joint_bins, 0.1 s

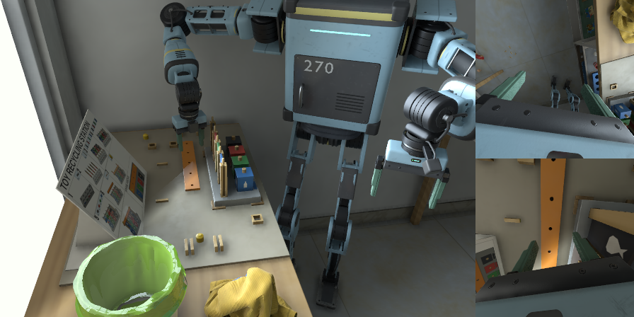R joints 75 92 -100 125 -113 62 -9, 244 -452 97, -6 -3 -100, -74 67 2, 68. L joints 92 37 -74 87 80 -98 47, 535 227 269, 0 0 -100, 0 -100 0, 110. Torso joints 488. Base. Camera 1264 110 771, -79 -30 -54, -35 94 1

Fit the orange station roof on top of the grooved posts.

125 128 126 124 127 119 142 158 128 128 128 128 128 128 128 255 128 128 128 128
